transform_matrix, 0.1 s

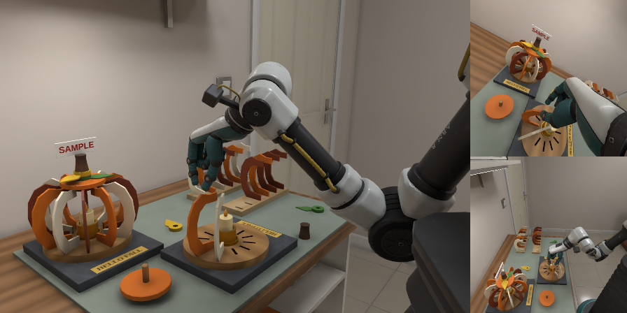R 459 -332 198, 16 8 -98, 81 -58 9, 6, tips 15 32 125, 15 62 125, 7 43 74, -10 41 65, -21 39 59. Base. Camera 279 320 422, 17 -95 -25, -98 -17 1
matrix: 0.563 0.810 0.165 0.459 0.810 -0.580 0.085 -0.332 0.165 0.086 -0.983 0.198; gripper: 0.006; thumb: 0.015 0.032 0.125; index: 0.015 0.062 0.125; middle: 0.007 0.043 0.074; ring: -0.010 0.041 0.065; little: -0.021 0.039 0.059
base: 0.000 0.000 0.000

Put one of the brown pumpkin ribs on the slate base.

matrix: 0.640 0.750 0.170 0.460 0.751 -0.657 0.071 -0.354 0.165 0.082 -0.983 0.210; thumb: 0.015 0.032 0.124; middle: 0.006 0.043 0.074; ring: -0.010 0.041 0.066; little: -0.021 0.040 0.059
